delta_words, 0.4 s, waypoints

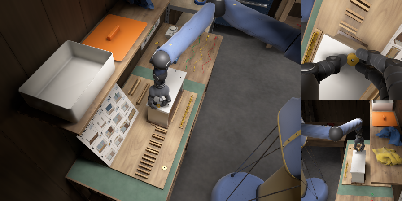R 39 1099 813, 0 100 0, -100 0 -4, 15, tips 0 -20 176, 15 17 177, -15 18 178. Base. Camera 1332, -1 79 61, 100 1 0

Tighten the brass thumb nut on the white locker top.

R left 1 up 1 away 2 ccw 24 open 10t500495500i500506500m500506500 B500500500
